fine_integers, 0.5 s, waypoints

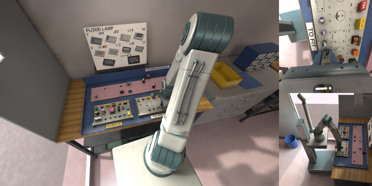R 350 -163 854, -1 0 -100, 100 -9 -1, 23. Base. Head -18 51. Camera -4 127 1530, 60 -19 -78, -31 -95 0
35038,-16305,85411,-23119,-21169,22,2295,0,0,0,-3124,8897

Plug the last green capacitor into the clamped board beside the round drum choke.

35074,-16203,87345,-23115,-21146,23,2047,-6,-1,1,-3096,8897
